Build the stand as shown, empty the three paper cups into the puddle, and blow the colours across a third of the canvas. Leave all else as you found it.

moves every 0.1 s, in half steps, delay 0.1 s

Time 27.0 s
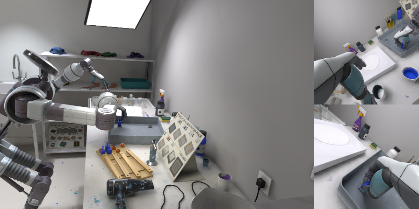C516 R435675729501600499590500544011t522544652i530572653m505578655e430628604 L376628802500600499401500489119t521514652i530370654m506370654e260639826

R500508500500492502500t497514495i499496499m502486494
R500510500
R500512500
R500512500
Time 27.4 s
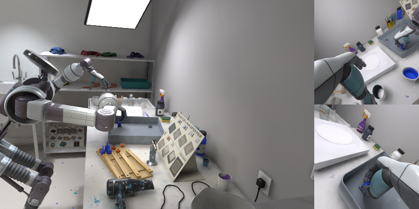C516 R435676729501600499587500549012t522543652i530572653m506579655e430629602 L376628802500600499401500489119t521514652i530370654m506370654e260639826

R500516500t498518494i500495498
R500522500t499522492i500492497m501484493
R500500500t499523491i499491496
Rt503525491i499489496m501488496
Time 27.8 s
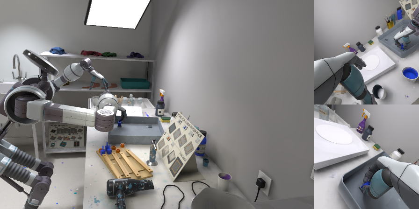C516 R434676729501600499587500549011t521544652i530572653m506579655e430629602 L376628802500600500401500489119t521514652i530370654m506370654e260639826

hold
hold
hold
hold
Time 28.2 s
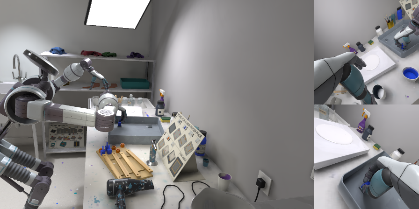C516 R435676729500600499587500549010t522545652i530572653m506579655e430630602 L376628802500600499401500489119t521514652i530370654m506370654e260639826

R500502500t501517494i499492497m501489496
R500506500t500515494i500494497
R498512502t500516494i500493497
R498516502t501519493i499491497m501488496
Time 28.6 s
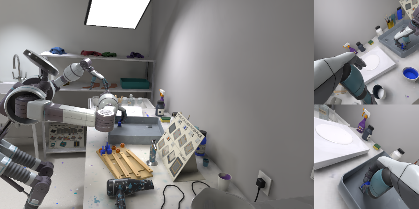C516 R435677729501600499587500549011t522545652i530573653m506579655e430630602 L376628802500600499401500489119t521514652i530370654m506370654e260639826

R498516502500498500500t501523491i499488496m501486495
R498510502
Ri499488495m501485494
hold
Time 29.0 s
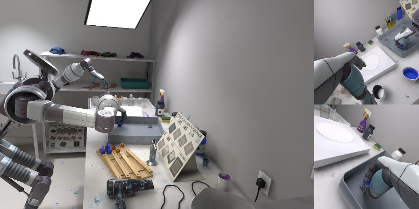C516 R435679729501600499587500550010t522545652i530571653m505580655e429631602 L376628802500600499401500489119t521514652i530370654m506370654e260639826

hold
Rt501515495i500493498m501491497
Rt500503499i500499500m500498500
Rt500499500i500501500m500501500
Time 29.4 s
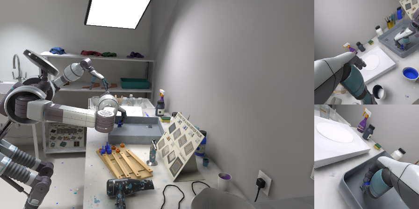C516 R435679729501600499587500550011t522545652i530571653m505580655e429631602 L376628802500600499401500489119t521514652i530370654m506370654e260639826

hold
Ri500501500m500501500
Rt501500500i500502500
Rt500496500i500505501m500504500
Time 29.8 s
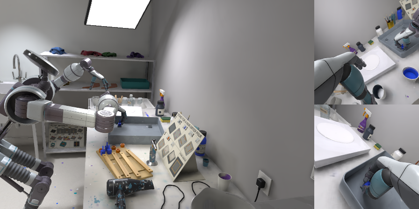C516 R434679729501600499587500550014t522543652i530572653m505582656e429631602 L376628802500600499401500489119t521514652i530370654m506370654e260639826

Rt500489500i500512501m501507499
Rt500488500i500512501
Rt500492501i500507501m501501499
hold
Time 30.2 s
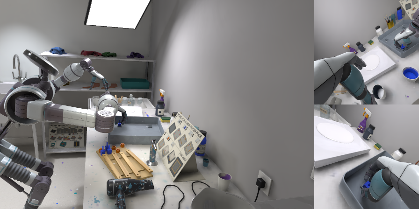C516 R434679729501600499587500550034t522532652i530585654m506588655e429631602 L376628802500600499401500489119t521514652i530370654m506370654e260639826

hold
R500490500
R500468500m500499500
R498442492i500501500e503466493
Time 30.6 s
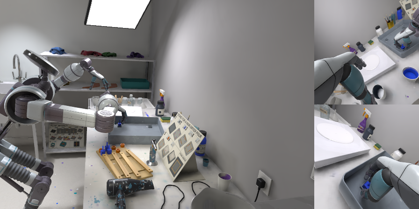C516 R435676729501600499587500550034t522531653i530585654m506586654e430630602 L376628802500600499401500489119t521514652i530370654m506370654e260639826

R495424475e502454479
R488426453500494500500e499458455
R485452436496480503500e495474426
R481480420495470503500e489490406
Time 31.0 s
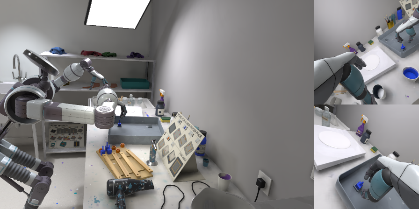C516 R433663722501600499585500553034t522531653i530585654m506585654e430623597 L376628802500600499401500489119t521514652i530370654m506370654e260639826

R478494406495468503500e481500390
R476500397495468505500e472502385
R476500393495468505500e465502381
R476502393495468505500e458502386
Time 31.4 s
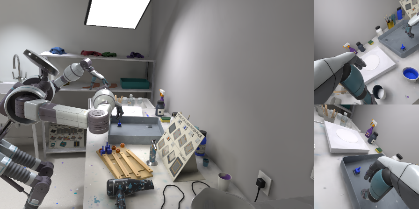C516 R427661699500600495568504573034t522531653i530586654m506585654e424622569 L376628802500600499401500489119t521514652i530370654m506370654e260639826

R480502394493470506500e453502385
R484500393493470506500e447498393
R488502392493468506500e441500392
R494502391495466505500e433496395
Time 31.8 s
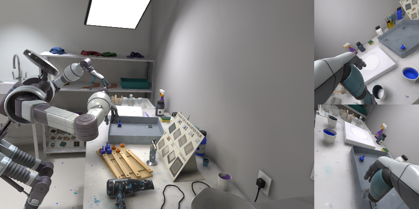C516 R423661676499600490549509587034t522531653i530586654m506585654e412622545 L376628802500600499401500489119t521514652i530370654m506370654e260639826

R499502390495468505500
R504500391493468504500
R508502392493468504500
R514502393493466506500
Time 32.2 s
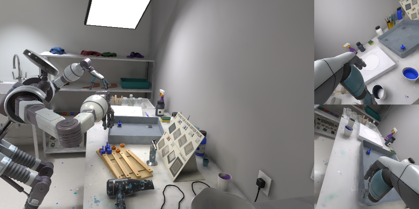C516 R424661653501599486527513595034t522531653i530586654m506585654e397622525 L376628802500600499401500489119t521514652i530370654m506370654e260639826

R518502392493466506500
R520502392493468506500e439492445
R520502392493468506500e443488453
R519506398493470504500
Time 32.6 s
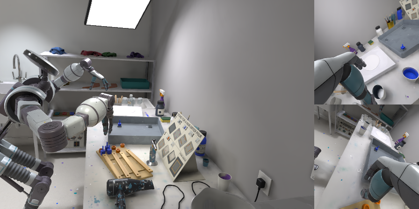C516 R427662632501599483506517598034t522531653i530586654m506585654e387621515 L376628802500600499401500489119t521514652i530370654m506370654e260639826

R516520413495472503500
R513538436495478503500
R509552465
R503550487
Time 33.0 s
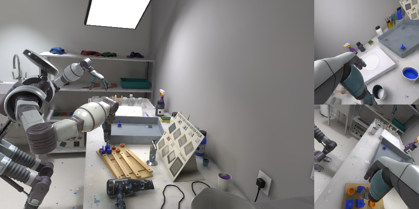C516 R430667616503598481487520597034t522531653i530586654m506585654e377621508 L376628802500600499401500489119t521514652i530370654m506370654e260639826

R502528498
hold
hold
hold
R501502496
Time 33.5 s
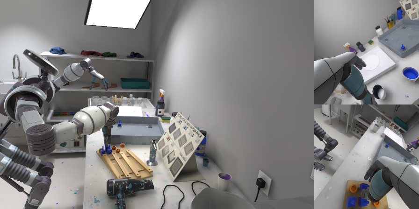C516 R430672615503598480487520597034t522531653i530586654m506585654e376623508 L376628802500600499401500489119t521514652i530370654m506370654e260639826

R502504491500498500500
R501510494
R500518498
R500526500
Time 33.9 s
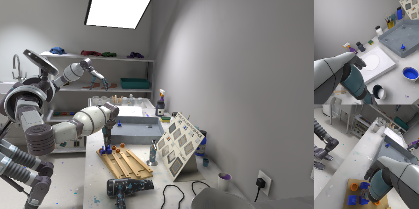C516 R430673614503598480487520597034t522531653i530586654m506585654e375623507 L376628802500600499401500489119t521514652i530370654m506370654e260639826

R500530500
R500520500
hold
R500500500
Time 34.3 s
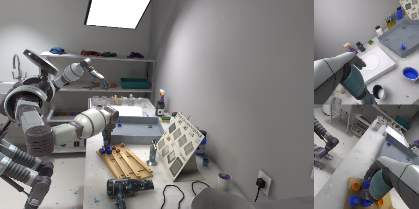C516 R430678614503598480487520597034t522531653i530586654m506585654e375624507 L376628802500600499401500489119t521514652i530370654m506370654e260639826

hold
Rt500502500i500499500m500498500
Rt500505500i500495500m500495500
Rm500495500
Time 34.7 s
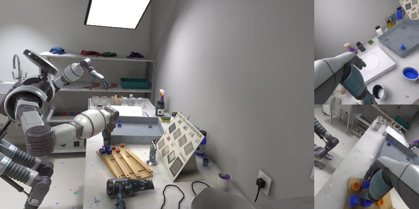C516 R430678614503598480487520597031t522533653i530584655m506584655e375624507 L376628802500600499401500489119t521514652i530370654m506370654e260639826

Rt500504500i500495500m500495500
Rt500504500i500495500m500495500
Rt500504500i500495500m500495500
Rt499499500i500498500m500500499
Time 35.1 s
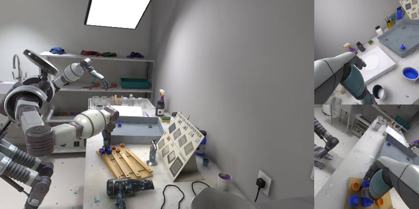C516 R430678614503598480487520597023t522536653i530579655m506579655e375624507 L376628802500600499401500489119t521514652i530370654m506370654e260639826

Rt500510497i500495498m500497498
Rt502521493i500488496m500494497
Rt503530490i499483494m500490497
R500496500t503527491i499483494
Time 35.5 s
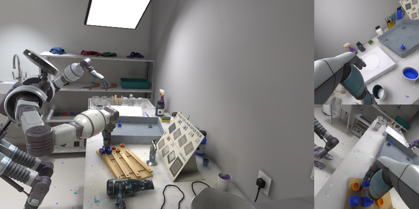C516 R430678614503598480487520597019t522539652i530578654m506578654e375624507 L376628802500600499401500489119t521514652i530370654m506370654e260639826

R500476500i499482494m501490496
R500452502m501489496
R503428514e516482509
R508416529500502500500e533480522
